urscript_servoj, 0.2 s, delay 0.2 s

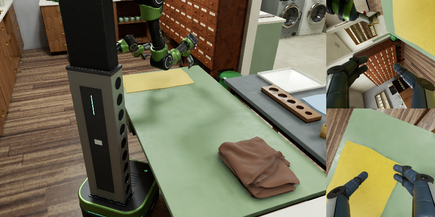R joints 15 10 91 42 -79 91, 605 -282 926, 30 -6 -95, -38 -92 -7, 56, tips 0 -37 145, 12 36 147, -12 36 146. L joints -40 -8 111 -29 -71 0, 530 -43 1022, 88 -41 -25, 1 53 -84, 56, tips 0 37 145, 12 -36 146, -12 -36 147. Torso joints 733. Base. Camera -1207 -729 1687, 81 28 -52, 32 -95 0
servoj([0.2580, 0.1663, 1.5835, 0.7277, -1.3745, 1.5915]) # right
rq_move(141) # right
set_thumb([0.000, -0.037, 0.145]) # right
set_index([0.012, 0.036, 0.147]) # right
set_middle([-0.012, 0.036, 0.146]) # right
servoj([-0.6956, -0.1411, 1.9375, -0.5056, -1.2378, -0.0035]) # left
rq_move(141) # left
set_thumb([0.000, 0.037, 0.145]) # left
set_index([0.012, -0.036, 0.146]) # left
set_middle([-0.012, -0.036, 0.147]) # left
set_torso([0.733])
set_base([0.000, 0.000, 0.0000])

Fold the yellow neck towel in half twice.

servoj([0.2327, 0.2050, 1.5208, 0.6891, -1.3245, 1.7073]) # right
rq_move(138) # right
set_thumb([0.000, -0.038, 0.145]) # right
set_index([0.012, 0.037, 0.147]) # right
set_middle([-0.012, 0.037, 0.146]) # right
servoj([-0.6751, -0.1366, 1.9217, -0.5325, -1.2775, -0.3451]) # left
rq_move(137) # left
set_thumb([0.000, 0.038, 0.145]) # left
set_index([0.012, -0.037, 0.146]) # left
set_middle([-0.012, -0.037, 0.147]) # left
set_base([0.000, 0.000, 0.0002])
